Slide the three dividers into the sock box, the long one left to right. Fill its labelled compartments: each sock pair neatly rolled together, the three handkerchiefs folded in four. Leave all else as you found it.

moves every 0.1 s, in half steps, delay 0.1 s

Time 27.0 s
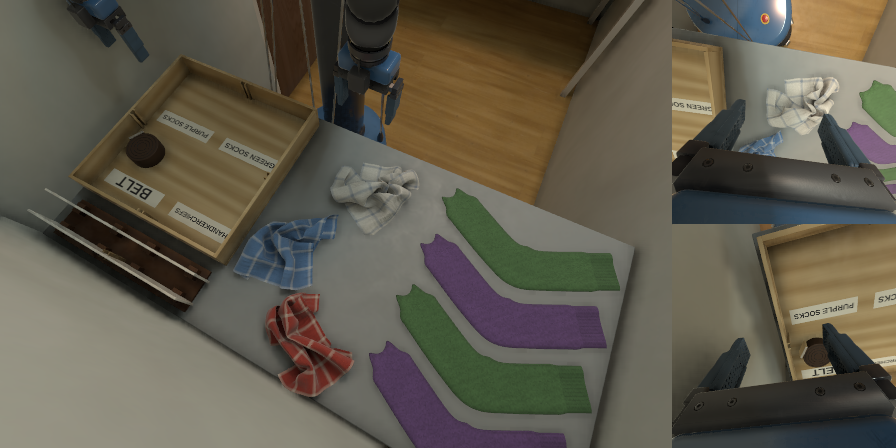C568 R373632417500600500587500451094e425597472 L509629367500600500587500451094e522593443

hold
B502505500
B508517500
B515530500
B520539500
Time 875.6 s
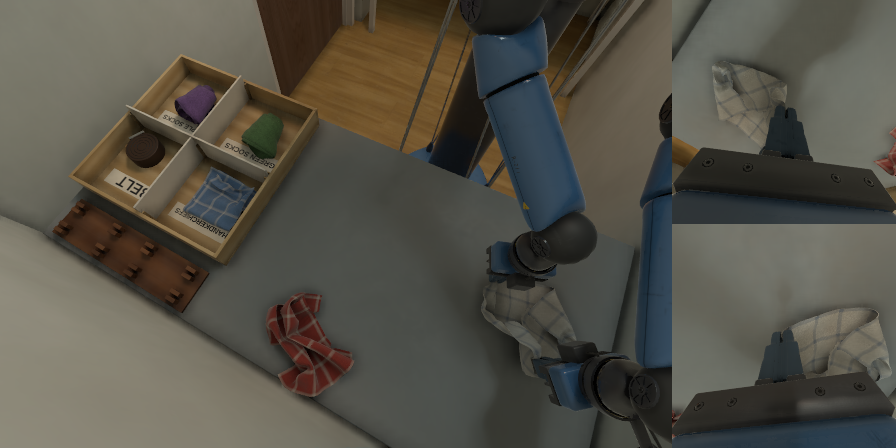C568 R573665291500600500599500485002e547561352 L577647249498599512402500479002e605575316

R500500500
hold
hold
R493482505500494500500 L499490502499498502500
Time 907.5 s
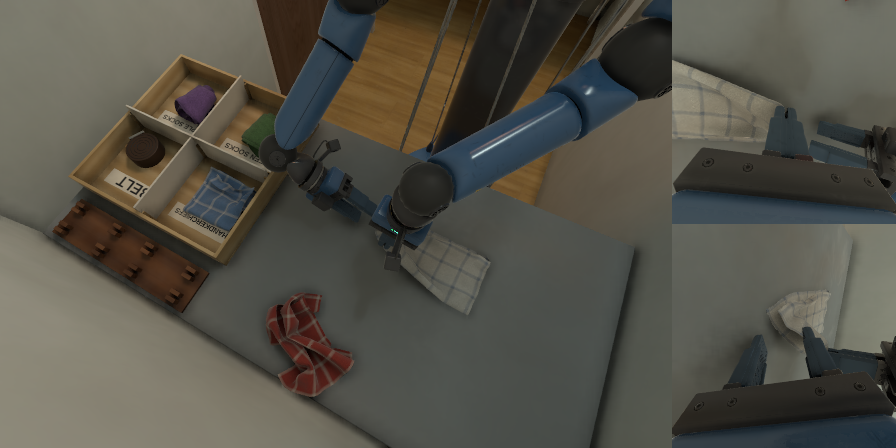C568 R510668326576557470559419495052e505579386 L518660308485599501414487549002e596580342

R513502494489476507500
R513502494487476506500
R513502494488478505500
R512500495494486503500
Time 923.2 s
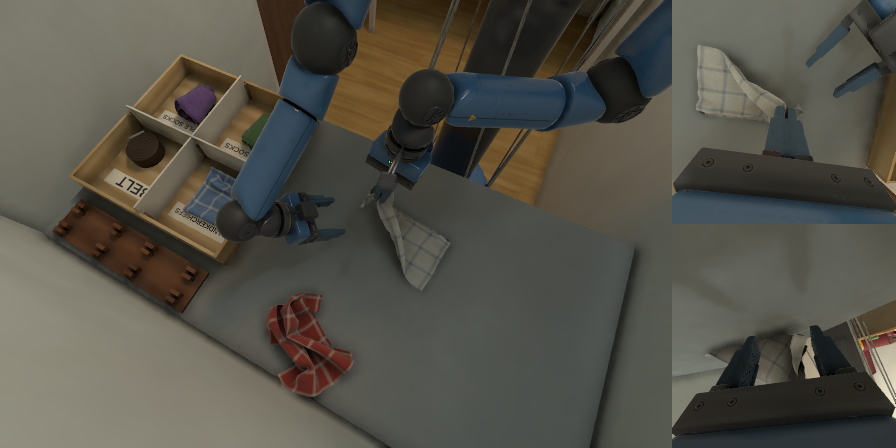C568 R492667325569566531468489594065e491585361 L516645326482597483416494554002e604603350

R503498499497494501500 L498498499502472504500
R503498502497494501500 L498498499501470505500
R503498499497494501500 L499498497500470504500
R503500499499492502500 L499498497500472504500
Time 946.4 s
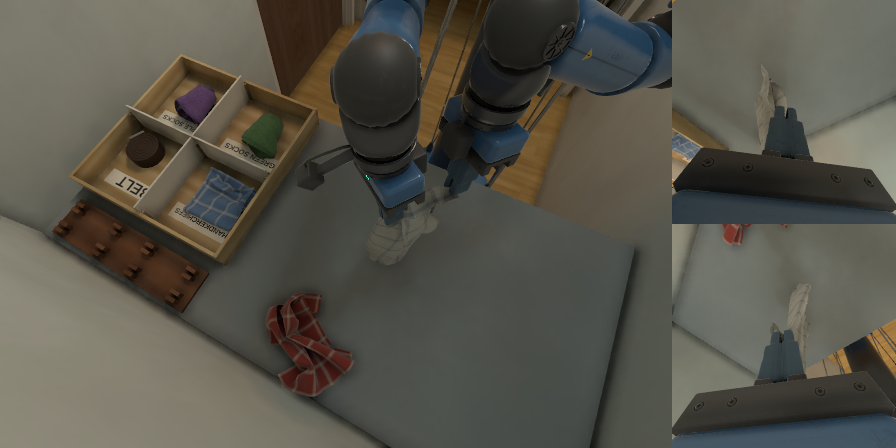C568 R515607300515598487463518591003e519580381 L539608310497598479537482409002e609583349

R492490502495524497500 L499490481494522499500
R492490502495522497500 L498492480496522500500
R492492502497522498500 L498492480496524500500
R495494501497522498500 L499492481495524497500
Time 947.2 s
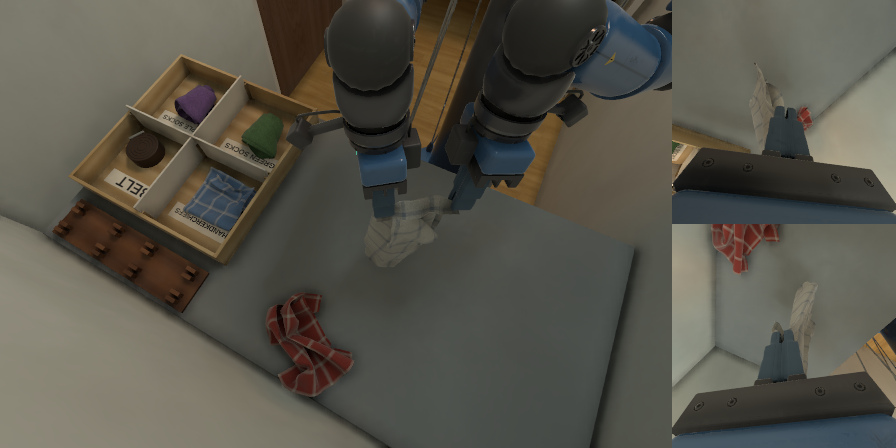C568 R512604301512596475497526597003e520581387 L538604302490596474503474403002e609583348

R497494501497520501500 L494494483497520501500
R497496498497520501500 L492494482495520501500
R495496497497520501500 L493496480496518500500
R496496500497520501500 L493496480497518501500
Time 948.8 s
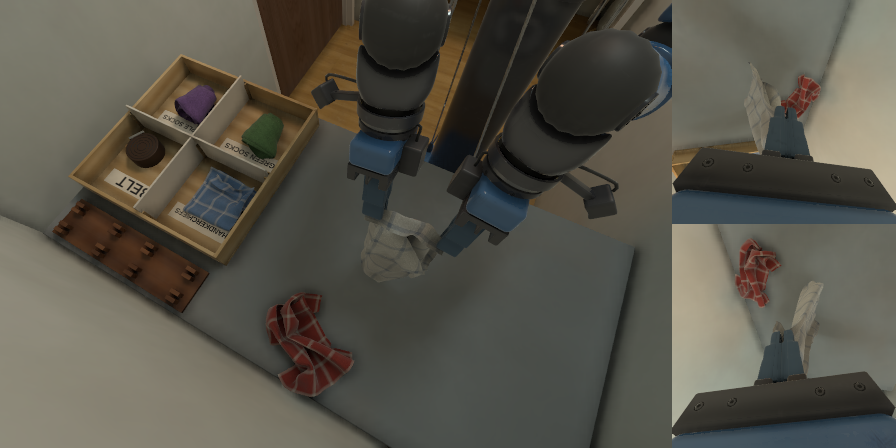C568 R508602299494594465544534583003e522582391 L532602286475594476456466417002e605582343

hold
hold
hold
hold
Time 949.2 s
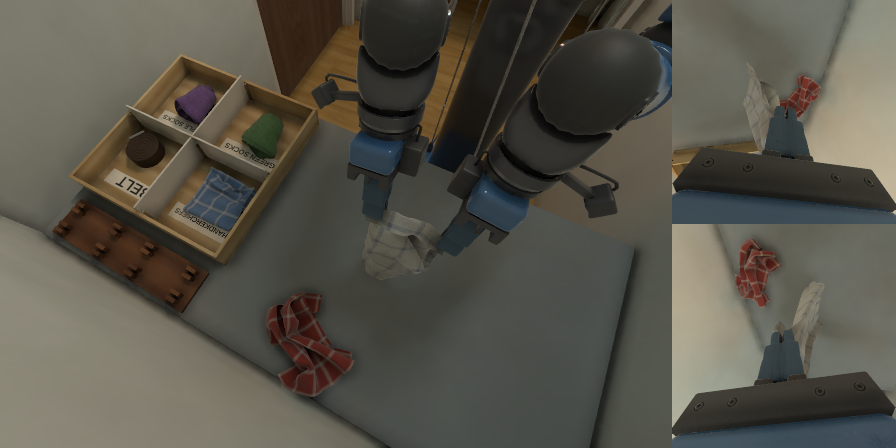C568 R508602299494594465544534583003e522582391 L532602286475594475456466417002e605582343

hold
hold
hold
hold
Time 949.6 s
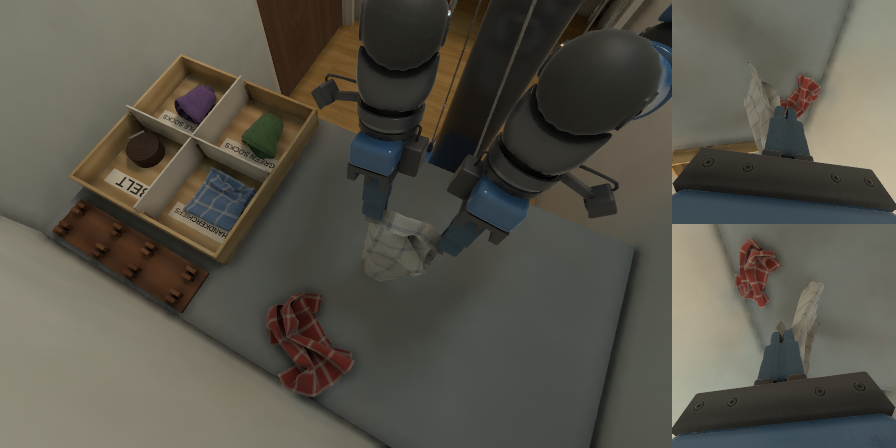C568 R508602299494594465544534583003e522582391 L532602286475594475456466417002e605582343

hold
hold
hold
hold
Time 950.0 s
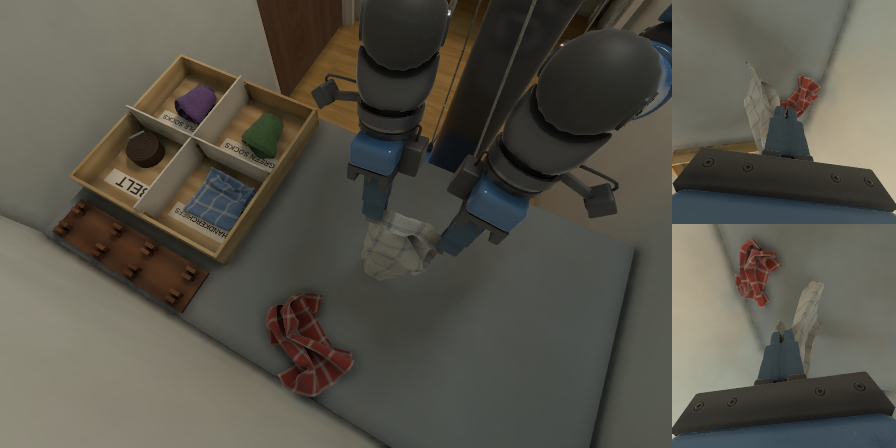C568 R508602299494594465544534583003e522582391 L532602286475594475456466417002e605582343

hold
R508502474499502502500 L508504474498500499500
R514506448 L515508446497500501500
R517508438497502501500 L518510437
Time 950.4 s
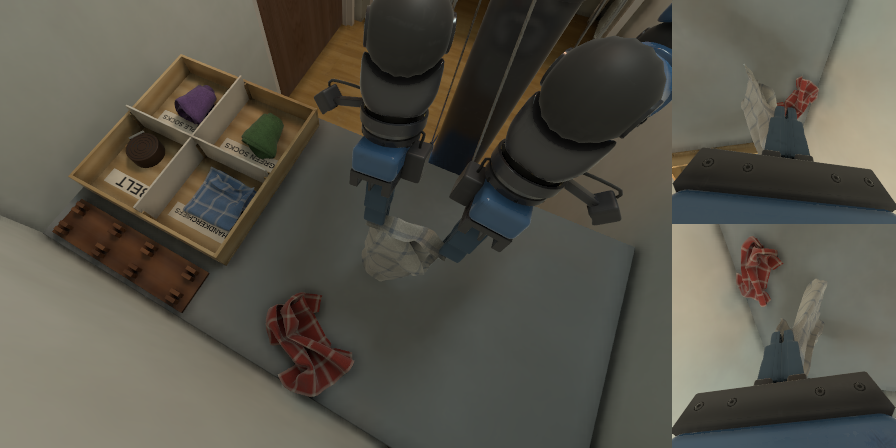C568 R510603294493593465545534583003e522581386 L534603281475593474456465417002e604582342

R517510438 L517510438497502501500
R514510444497500501500 L516512445497502501500
R513510450497500501500 L515512451
R512512456496502502500 L512510456497500501500
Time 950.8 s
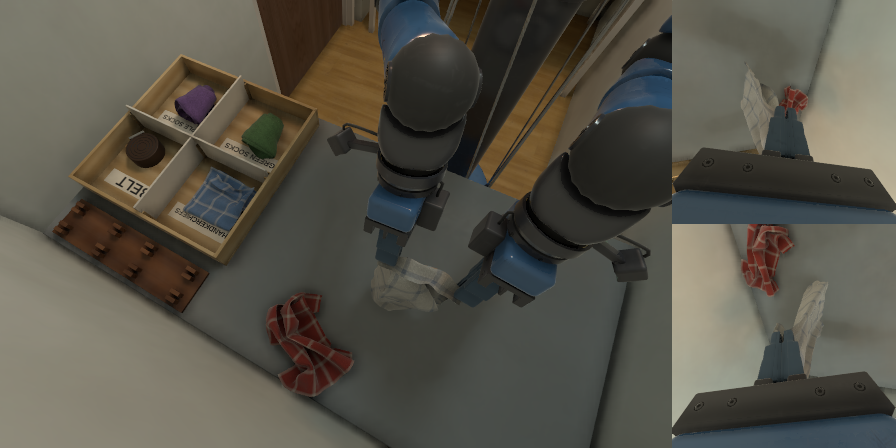C568 R513605281492593464545536582003e522579377 L537606268474593474455464418002e603581337

R512512459 L511510458495502501500
R512512459 L512514459
R512514459 L513516457
R511516460 L511516458
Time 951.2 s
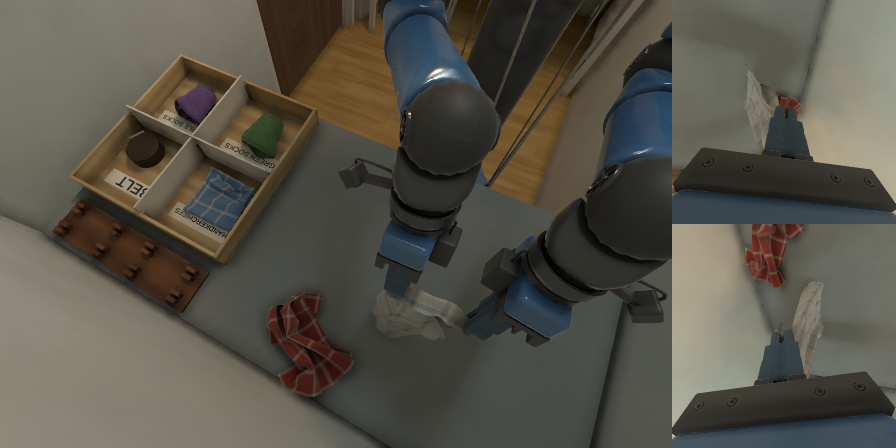C568 R516608272491592463545537581003e523576370 L540609259473592472455462419002e603580334

R511518460 L511518460
R508520466 L510518467
R508518470 L507518472
R508518479 L506520478
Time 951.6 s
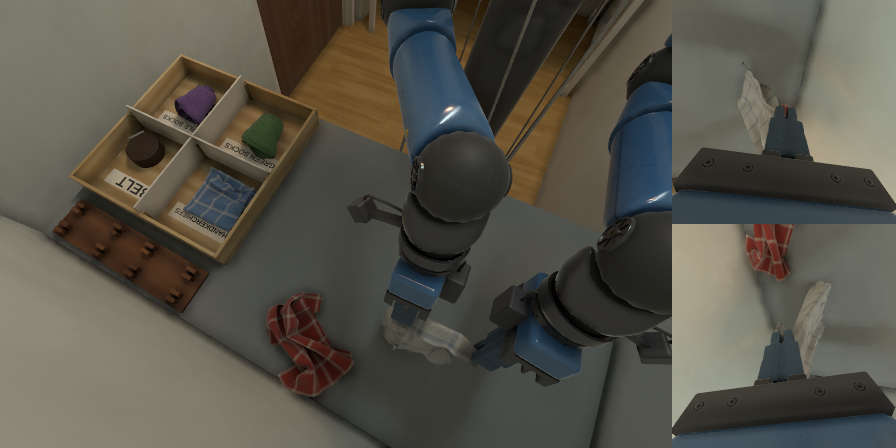C568 R518613264491592463545537581003e524573364 L542613251473592472455462419002e602579330

R504518489 L505520487
R504518498501500498500 L505518499503500499500
R505518507 L505518507504500498500
R507518516504500498500 L507518516504500498500
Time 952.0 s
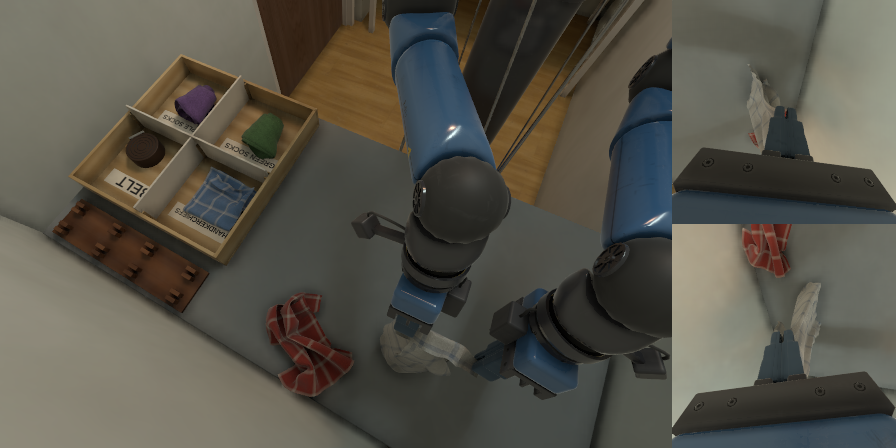C568 R519617263491593463545536581003e524573364 L543617250474593474454464419002e602579330

R511522520504500498500 L510520522504500498500
R518528529504500498500 L517526531504500498500
R522534538506500497500 L523534536506500497500
R525536545506500497500 L526538543506500497500
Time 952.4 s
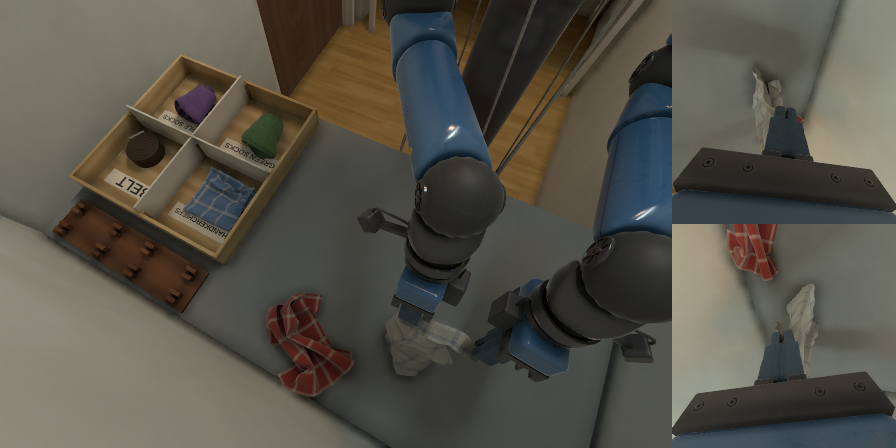C568 R522623269493594467546532583003e525575368 L546623256476594477454468417002e605581334

R528540548506500497500 L526540547506500497500
R527540546505500496500 L526540547
R524538542504500498500 L524538542503500499500
R523538541504500498500 L523538541504500498500
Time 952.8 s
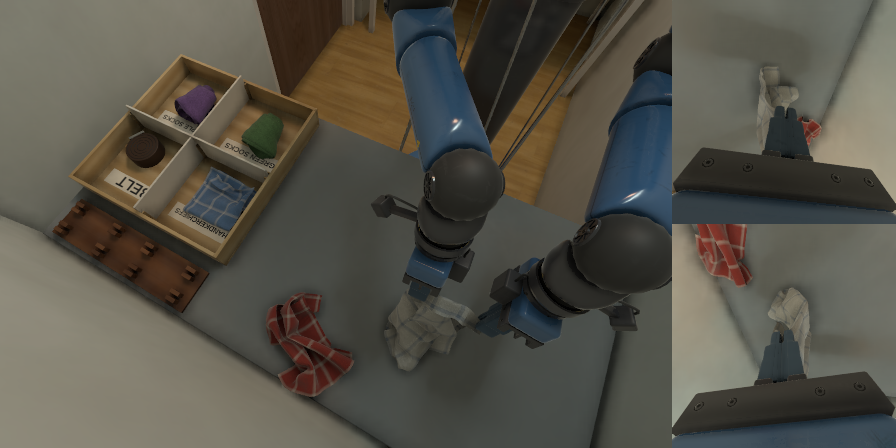C568 R528632279495595471546528584003e526578376 L552632266477595480453472416002e611583343

R522538538 L522536538
R522536538503500499500 L522536538504500498500
R522536538503500499500 L522536538
R522536538504500498500 L523538541503500499500
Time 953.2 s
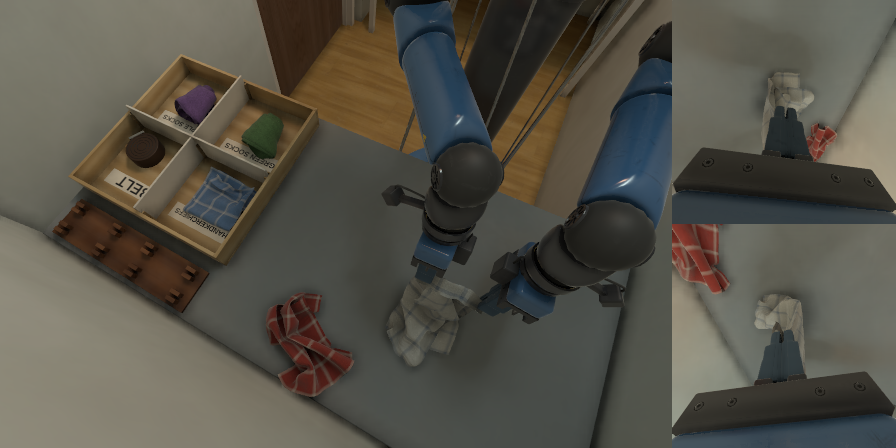C568 R533640287496596473547526584003e527580383 L557640274479596483453474416002e615583350

R523538541504500498500 L523538541503500499500
R524540542 L523538541504500498500
R524540542501500498500 L524540542
R524540542 L526542543
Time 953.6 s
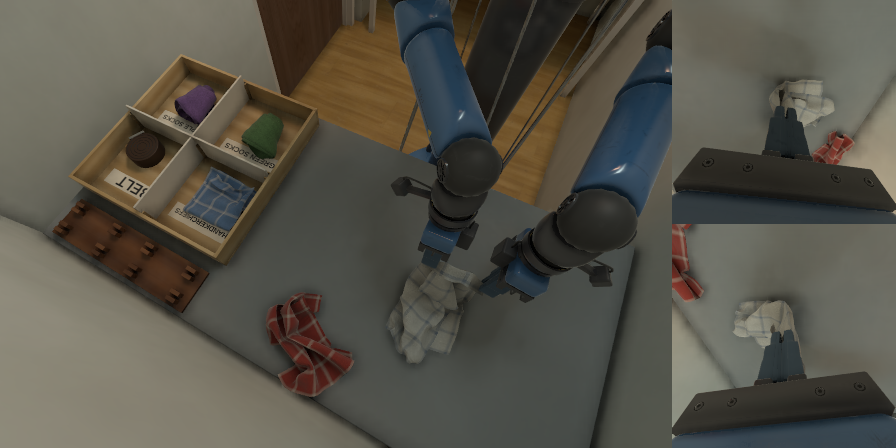C568 R538649296497597474547524585003e527582390 L562649283480597485453477415002e620583357

R525542545504500498500 L526542543503500499500
R523542544 L524542542
R524540542 L524540542501500498500
R523536541501500498500 L524536542501500498500
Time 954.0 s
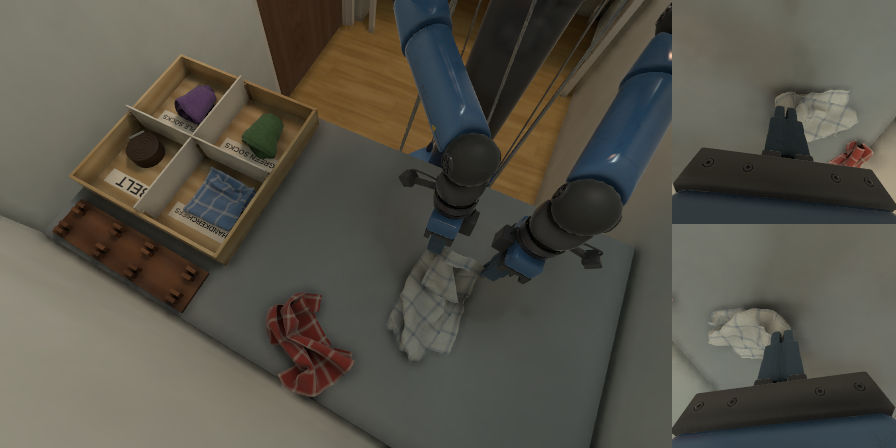C568 R543658306498597476547522585003e527583396 L567659293481597486453478415002e625583363

R523534541504500498500 L523532541503500499500
R522530538 L522530538
R521526535 L521528535503500499500
R519524534501500498500 L518524533
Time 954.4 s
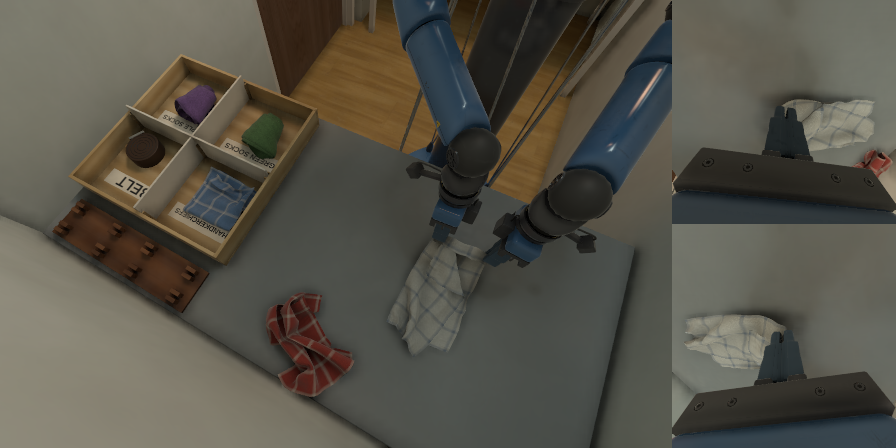C568 R548665314499597477548520586003e526583400 L572665301481597488452480414002e629581368

R518522533504500498500 L518522533501500498500
R519520532 L519520532501500498500
R520518530 L519518532503500499500
R517516531501500498500 L517516531503500499500
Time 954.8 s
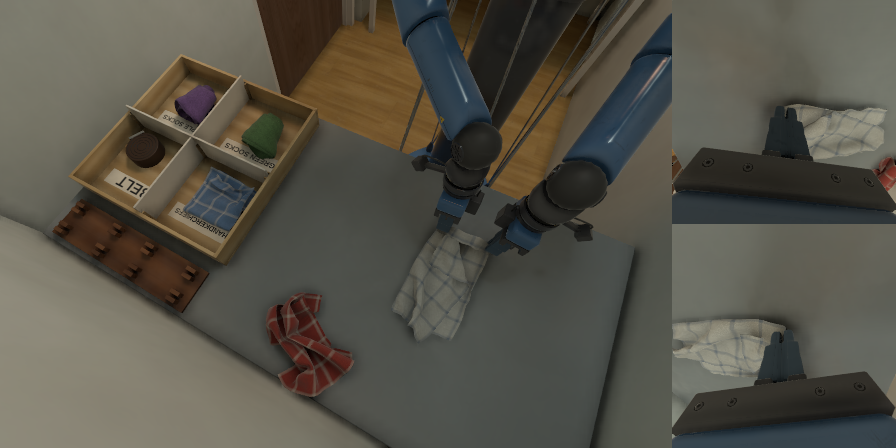C568 R552670321500598479548519586003e525583403 L576670308482598489452481414002e633580371

R514514527504500498500 L514512527503500499500
R509508517 L509508517
L504502505
hold
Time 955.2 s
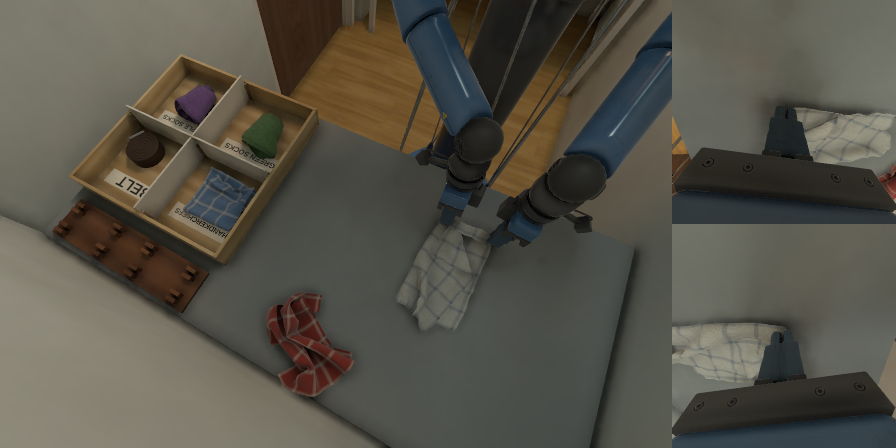C568 R554672325501598480548517586003e525583404 L578672312482598490452482414002e635579373

hold
hold
hold
R502498501499500502510 L501500503500500500508
R502498504499500502518 L501500503500500500519
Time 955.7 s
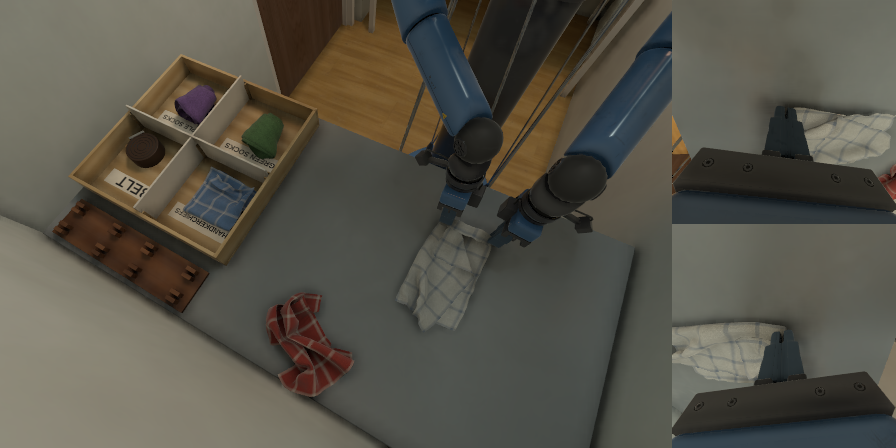C568 R554672325501598480548517586003e525583404 L578672312482598490452483414002e635579373

R504500505 L502500504
R504500505500500500528 L502500504501500498529
R502500504 L501500505
R502498504 L502498504
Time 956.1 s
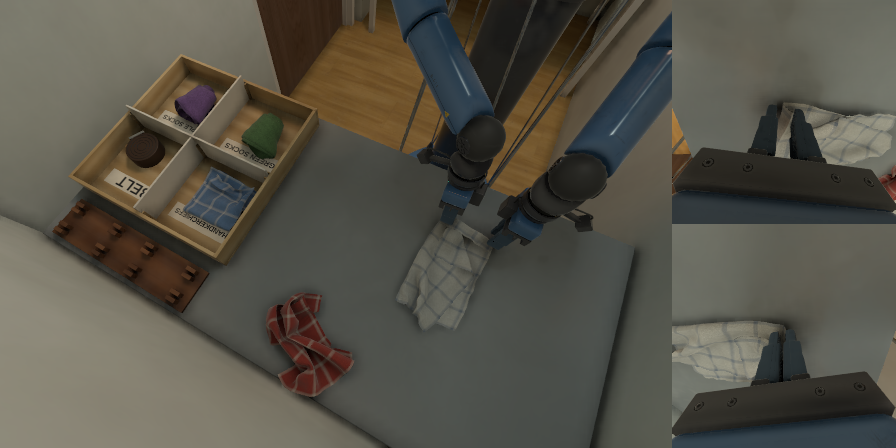C568 R555672326500598480548518586021e525584405 L579672313483598490452483414032e635579373

R503492506501504498500 L508492502501500498500
R503482506504506498500 L514484499504500498500
R503472506505508499500 L524474495505500499500
R503468506507508500500 L529468489506500497500
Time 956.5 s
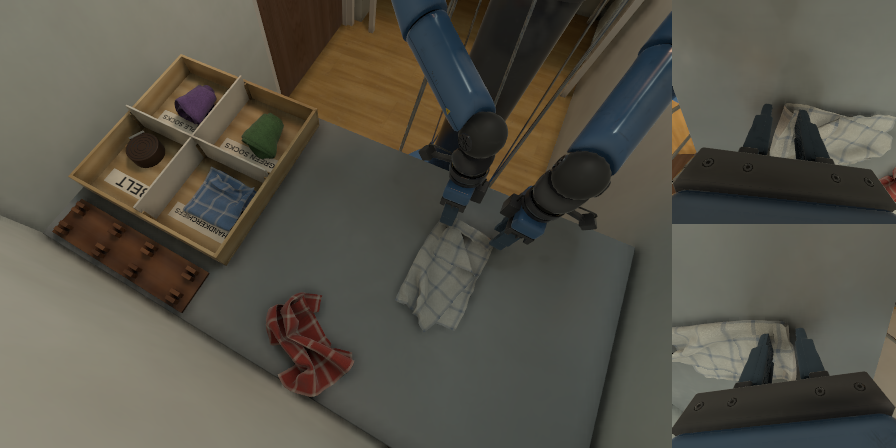C568 R556669327501598481551516585031e524584406 L581670313484598492452485414031e635579376

R502470508508508498500 L530470488505500496500
R501476505506510497500 L529474487505500496500
R500486500504518498500 L524478486
R500494496504528498500 L521482484504500498500
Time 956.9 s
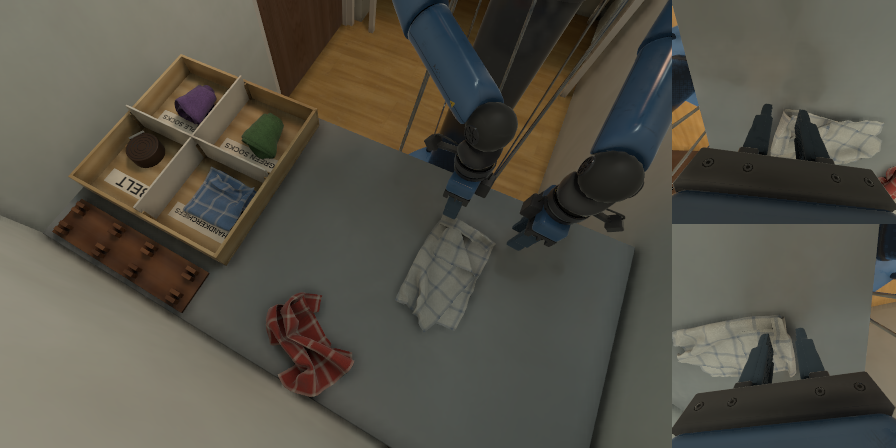C568 R556663328501599486557511581031e524584406 L588663310486599496452490413031e631578379

R499496490504532498500 L520486482
R498498487504532498500 L516486477502500497500
R498498483503532499500 L512486475502500497500
R498498480503532499500 L512486472502500497500
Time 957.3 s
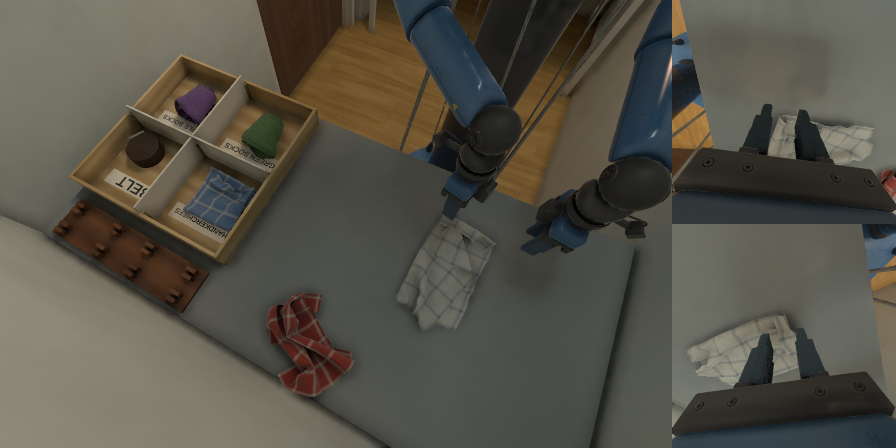C568 R556662326500599489575508565031e526583403 L592660306488599498451492413031e627579377

R496498479504534498500 L512486472504502498500
R495498476504534498500 L511488469
R496498475504532498500 L509490468504500498500
R497498473504532498500 L506490466
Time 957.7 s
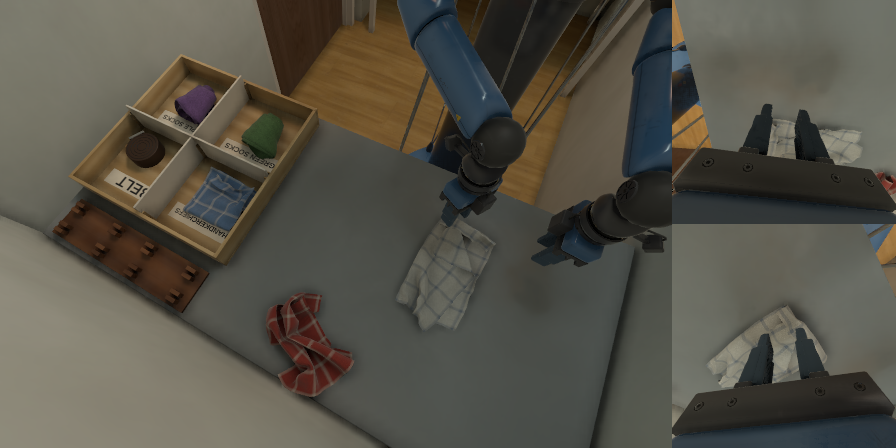C568 R555662321499600491590505544031e528583397 L594657299489599500451495413031e624581372

R494498474504532498500 L505490468502500497500
R496498475502532497500 L505492471502500497500
R497498477502534497500 L504492470502500497500
R497498477503534499500 L504494472504500498500
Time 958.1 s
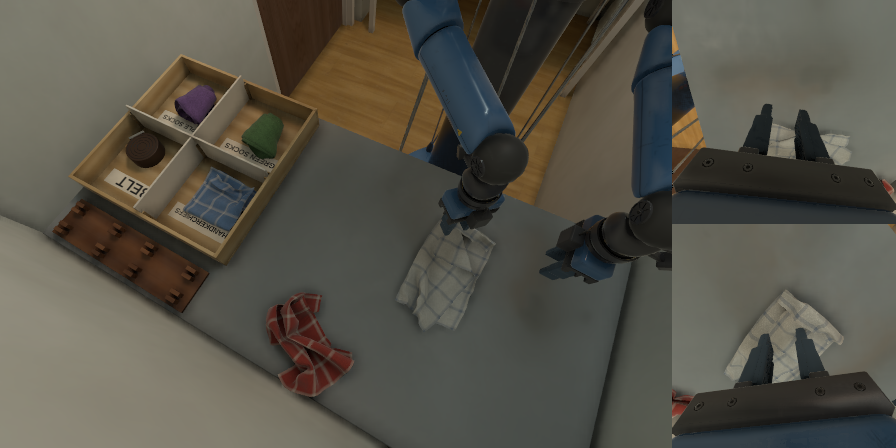C568 R554662315499600494598502521031e529582391 L595655292491600502451498413031e621582366

R496498479503532499500 L503496474
R497500482504532498500 L502498476503502499500
R499502486504532498500 L501498478501502498500
R499506486503532499500 L502498480
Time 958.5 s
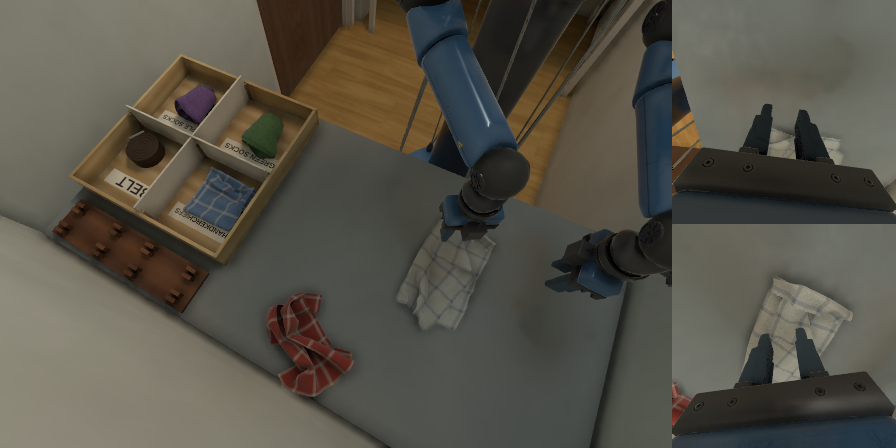C568 R554662311499600497600500495031e531581385 L596654286492600504450500413031e619583360

R499510486502532501500 L501500482
R498514487503532499500 L499500481
R497516489501530498500 L499498481
R497520489501530498500 L500500484
